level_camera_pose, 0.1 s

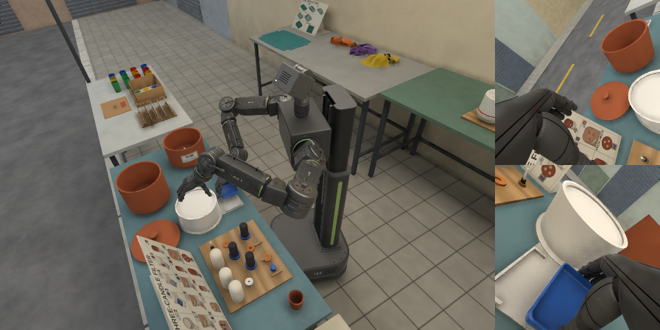R -223 1082 1044, 0 100 0, -89 0 -45, 81, tips 13 -11 103, 18 89 104, 3 88 105, -11 88 102, -24 84 88. L -272 765 722, 0 100 0, 100 0 -5, 81, tips 13 10 103, 18 -89 104, 3 -90 105, -11 -90 102, -24 -88 86. Base. Camera 1858, -7 66 75, 99 11 0
R444770511500600500411500455081t500500500i500500500m500500500r500500500l500500500 L432691430500600500600500495081t500500500i500500500m500500500r500500500l500500500 B500500500

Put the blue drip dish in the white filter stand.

R447771500500600500411500454071t499520504i500492502m500494501r500497501
